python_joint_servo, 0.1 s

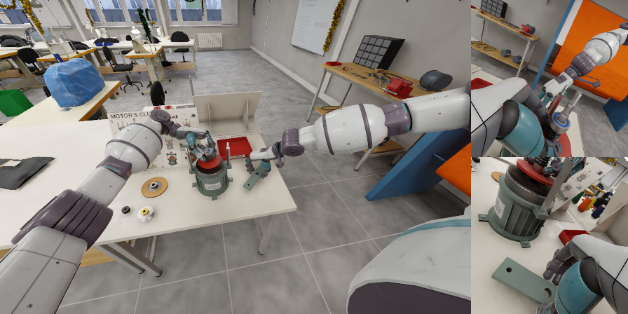R joints -41 106 36 115 60 -23 31, 624 -381 41, 0 0 -100, 89 45 0, 42, tips 21 26 153, 33 88 154, 9 89 155. L joints 93 3 -61 46 117 -95 -23, 707 -172 173, -82 -9 -56, -10 99 0, 12, tips 23 -35 154, 23 -80 155, 8 -54 93. Torso joints 432. Camera 212 -39 631, 65 -35 -68, -47 -88 0
right.servo_j([-0.708, 1.845, 0.636, 2.003, 1.046, -0.403, 0.534])
right.gripper.move(0.042)
right.move_thumb(0.021, 0.026, 0.153)
right.move_index(0.033, 0.088, 0.154)
right.move_middle(0.009, 0.089, 0.155)
left.servo_j([1.627, 0.048, -1.056, 0.807, 2.042, -1.663, -0.408])
left.gripper.move(0.012)
left.move_thumb(0.023, -0.035, 0.154)
left.move_index(0.023, -0.080, 0.155)
left.move_middle(0.008, -0.054, 0.093)
torso.move(0.432)

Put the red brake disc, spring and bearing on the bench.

right.servo_j([-0.597, 1.829, 0.582, 2.008, 1.264, -0.425, 0.358])
right.gripper.move(0.056)
right.move_thumb(0.021, 0.018, 0.153)
right.move_index(0.033, 0.097, 0.154)
right.move_middle(0.009, 0.097, 0.155)
left.servo_j([1.625, 0.044, -1.057, 0.798, 2.040, -1.663, -0.415])
left.gripper.move(0.000)
left.move_thumb(0.021, -0.037, 0.153)
left.move_index(0.023, -0.077, 0.155)
